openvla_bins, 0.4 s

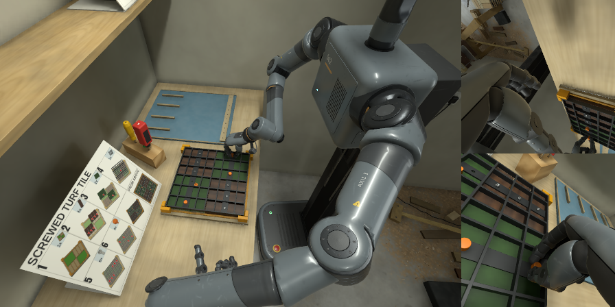R 11 4 1043, -3 62 78, -93 -31 21, 4, tips 17 37 124, 25 58 125, 6 58 124, -14 43 56. L -47 289 654, -1 -60 80, -77 -51 -39, 94, tips 17 8 123, 29 -101 125, 6 -103 125, -13 -40 67. Base. Camera 1726, 0 -63 -77

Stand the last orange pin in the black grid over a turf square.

129 129 130 128 128 128 0 129 135 124 128 124 126 128 125 126 128 128 128 128 128 128 128 128 128 250 128 128 128 128 128 128 128 128 128 128 128 128 128 128 128
